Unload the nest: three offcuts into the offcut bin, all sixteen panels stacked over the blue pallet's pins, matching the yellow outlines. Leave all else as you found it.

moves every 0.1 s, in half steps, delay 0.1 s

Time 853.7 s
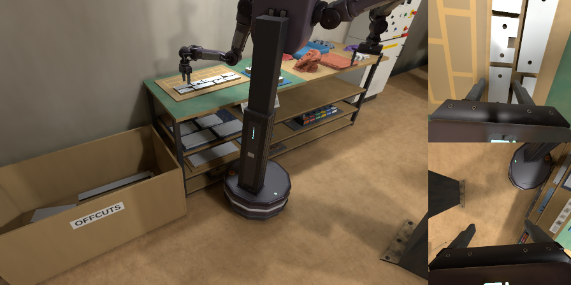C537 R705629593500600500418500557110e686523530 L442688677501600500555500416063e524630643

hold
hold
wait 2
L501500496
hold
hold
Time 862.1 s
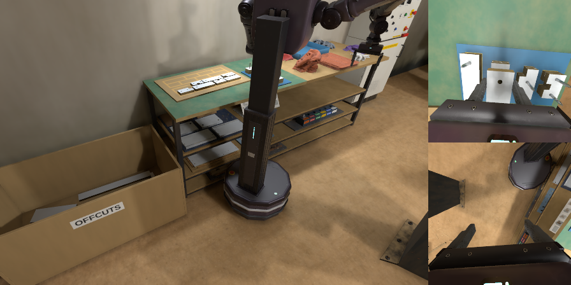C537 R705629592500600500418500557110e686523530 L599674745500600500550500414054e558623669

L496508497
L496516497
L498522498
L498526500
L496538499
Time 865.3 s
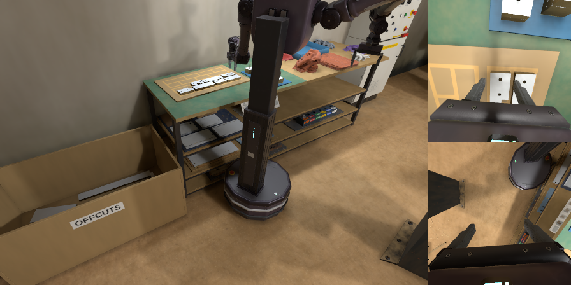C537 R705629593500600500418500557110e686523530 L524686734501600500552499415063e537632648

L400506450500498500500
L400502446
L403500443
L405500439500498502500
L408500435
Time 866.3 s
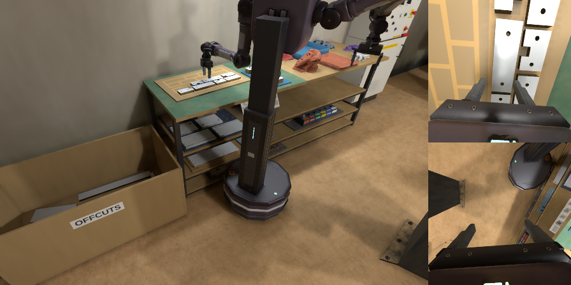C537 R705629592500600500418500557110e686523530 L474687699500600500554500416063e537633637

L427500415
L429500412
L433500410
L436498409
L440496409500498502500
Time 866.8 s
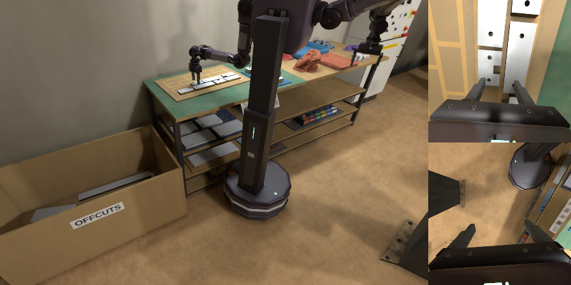C537 R705629592500600500418500557110e686523530 L456687675501600500554500416063e535633637

L448498418
L460498434
L473502458
L487508476
L495508491
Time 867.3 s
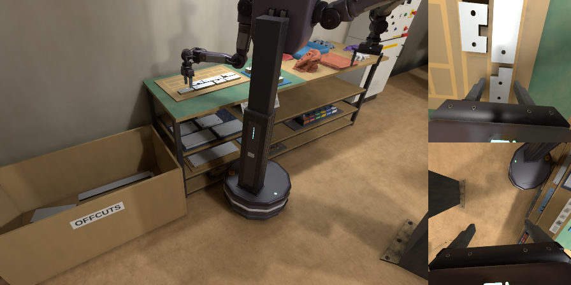C537 R705629592500600500418500557110e686523530 L446687660500600500555500417063e532632637

L496506497
hold
hold
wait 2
L500500498
L502500498
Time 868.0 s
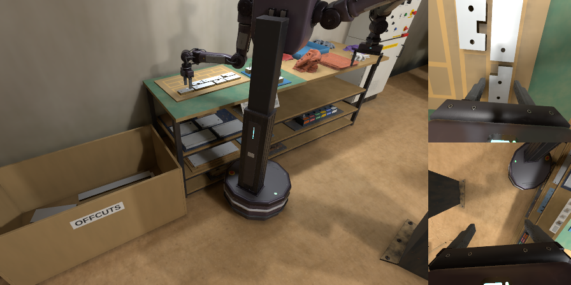C537 R705629592500600500418500557110e686523530 L446688660500600500555500417063e532632637

hold
hold
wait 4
L498508498
L498516498
L498522498
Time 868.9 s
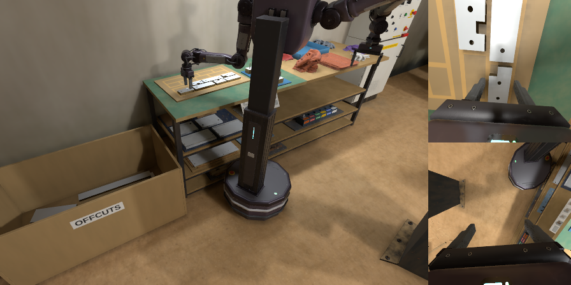C537 R705629592500600500418500557110e686523530 L447689659500600500555500417063e533632638

L498524500
L498524500
L498522500500500498460
L500516498500500498460
L498508498500498500460
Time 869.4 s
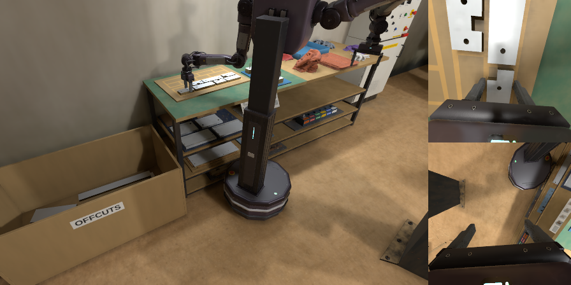C537 R705629592500600500418500557110e686523530 L446695660501600500555500417063e532632640

L498504498500498500460
L500502498500500500490
L500502498500500500490
L498502498500500500490
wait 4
L498486500
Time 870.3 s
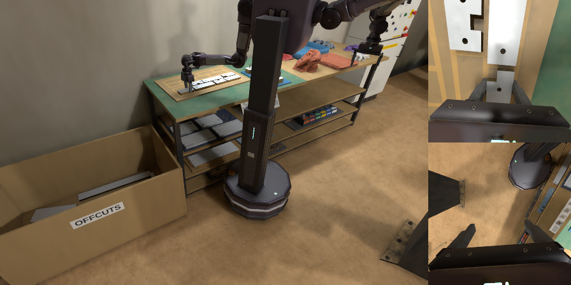C537 R705629592500600500418500557110e686523530 L446696659501600500556500417054e532632640

L502468502
L512456518
L529454536
L549470559
L562490577500502500500
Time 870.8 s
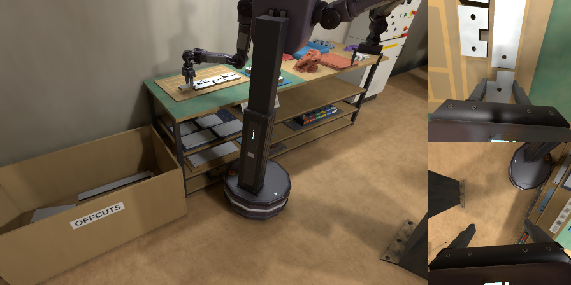C537 R705629592500600500418500557110e686523530 L451687665500600500556500417054e535633636

L569500584
L572500582
L576500579e524500489
L579500575
L581500571
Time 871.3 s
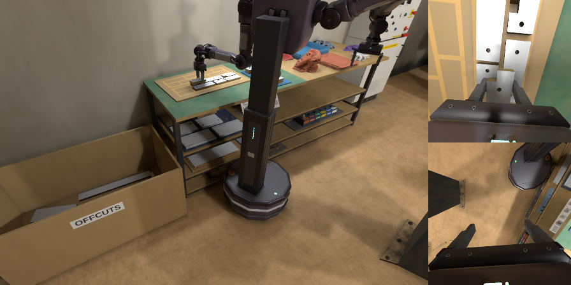C537 R705629593500600500418500557110e686523530 L471686688500600499555500416054e541633632

L581500569500502498500
L586500566
L588498564
L591498559502502500500
L592500555
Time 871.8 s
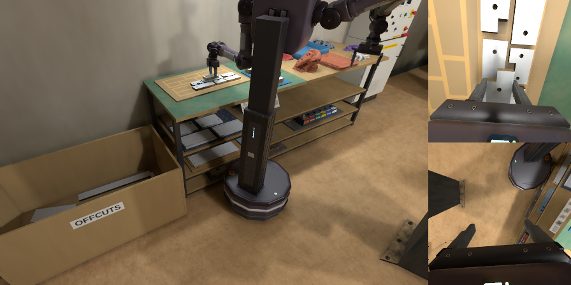C537 R705629593500600500418500557110e686523530 L496686706500600499554499416054e540633630

L596498551
L597496547
L599492542
L600486538500502498500
L601478532
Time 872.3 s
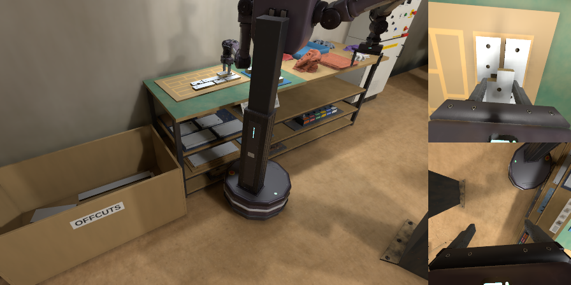C537 R705629592500600500418500557110e686523530 L523685719500600500553500415054e536633634

L601472528
L602466524
L600462520500502500500
L601464514
L603470512
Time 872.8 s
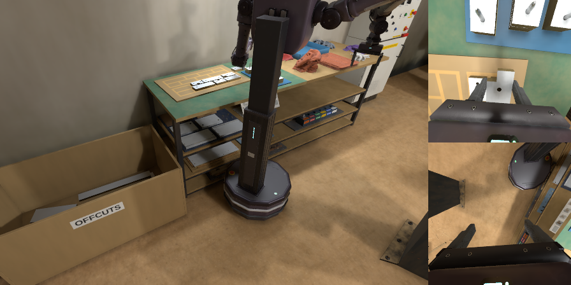C537 R705629592500600500418500557110e686523530 L551677726499600500552500415054e532632643

L606478508
L607484502
L607490498500502498500
L607494496
L608496492
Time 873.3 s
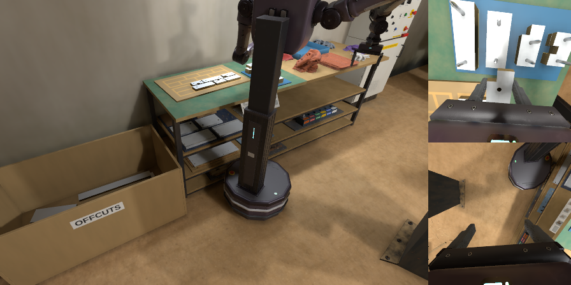C537 R705629592500600500418500557110e686523530 L581673727500600500552500414054e539630654

L604494490
L590496488
L572498489
L543504492500502498500
L519510496
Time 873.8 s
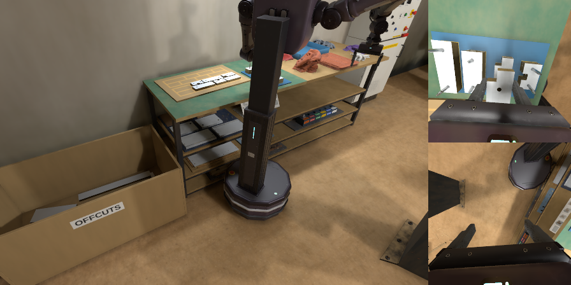C537 R705629592500600500418500557110e686523530 L606672725500600500551500414054e551628659

L504512499
L498506500
hold
hold
hold
hold
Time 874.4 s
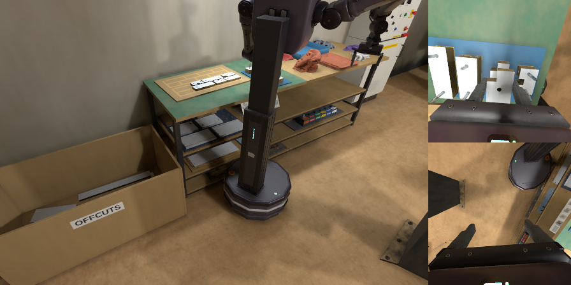C537 R705629592500600500418500557110e686523530 L608675724500600500551500414054e552628658

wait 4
L496498499
hold
L496498499
hold
hold
L496500499
L496502499
L496510499
L498516500
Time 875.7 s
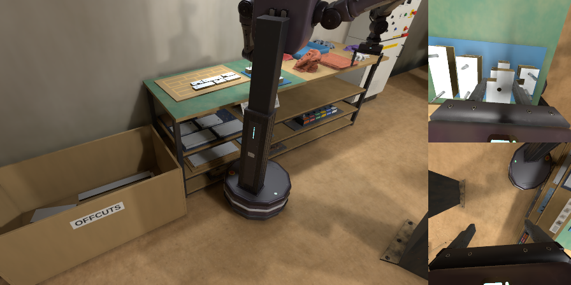C537 R705629592500600500418500557110e686523530 L607675724501600500551500414054e552628658

L498520500
L496524499
L496538499
L496550499
L496538499
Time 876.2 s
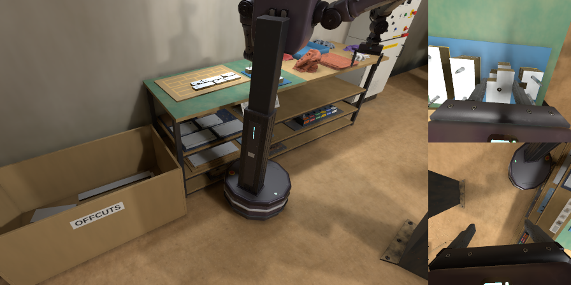C537 R705629592500600500418500557110e686523530 L607683724501600500551500414054e556629654

L496520499500500500510
L496508499500500500509
hold
hold
hold
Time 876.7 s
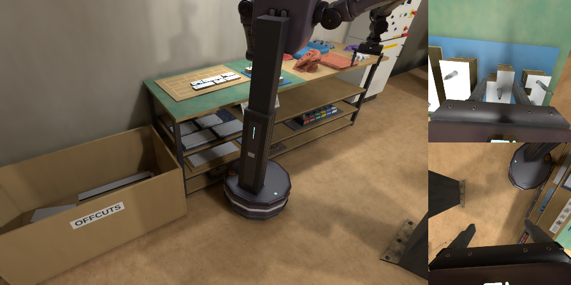C537 R705629592500600500418500557110e686523530 L607688724501600500551500414055e557629653

hold
hold
hold
hold
L496482499
L492462499
